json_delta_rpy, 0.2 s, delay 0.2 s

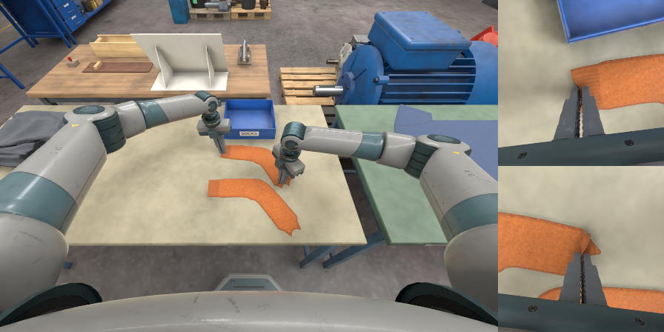R 547 -138 14, 0 0 -100, -87 -50 0, 3. L 710 121 15, -1 -12 -99, -7 -99 12, 5. Base. Head 0 54. Camera 129 0 705, 58 0 -81, 0 -100 0

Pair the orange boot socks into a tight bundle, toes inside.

{"right": {"position": {"x": 0.0, "y": -1.0, "z": 13.0}, "rotation": {"roll": 0.0, "pitch": -0.1, "yaw": 0.5}, "grip": 0.02}, "left": {"position": {"x": -0.7, "y": -0.5, "z": 12.8}, "grip": 0.05}}
